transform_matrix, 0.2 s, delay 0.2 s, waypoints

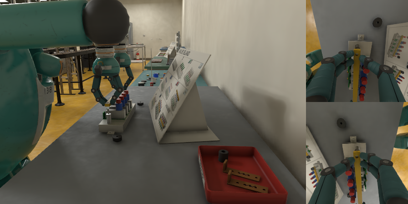R 340 -53 107, 0 1 -100, -95 31 0, 10, tips 0 -14 145, 12 14 146, -12 14 147. L 404 154 107, 0 -1 -100, 95 -31 1, 10, tips 0 14 145, 12 -14 146, -12 -14 146. Base. Camera 321 -855 317, 21 94 -27, 98 -22 -2
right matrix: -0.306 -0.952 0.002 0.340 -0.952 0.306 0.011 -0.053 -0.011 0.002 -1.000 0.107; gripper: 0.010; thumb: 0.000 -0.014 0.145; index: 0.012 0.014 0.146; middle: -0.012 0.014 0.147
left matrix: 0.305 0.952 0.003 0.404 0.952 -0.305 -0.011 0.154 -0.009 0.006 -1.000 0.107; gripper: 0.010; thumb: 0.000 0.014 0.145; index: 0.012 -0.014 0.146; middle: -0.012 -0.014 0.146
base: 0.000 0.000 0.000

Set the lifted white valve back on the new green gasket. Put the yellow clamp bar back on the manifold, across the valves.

right matrix: -0.307 -0.952 0.002 0.340 -0.952 0.307 0.013 -0.054 -0.013 0.002 -1.000 0.105; gripper: 0.000; thumb: 0.000 0.002 0.138; index: 0.012 0.002 0.141; middle: -0.012 0.002 0.141
left matrix: 0.307 0.952 0.002 0.405 0.952 -0.307 -0.011 0.153 -0.010 0.005 -1.000 0.106; gripper: 0.000; thumb: 0.000 -0.003 0.137; index: 0.012 -0.001 0.141; middle: -0.012 -0.002 0.141
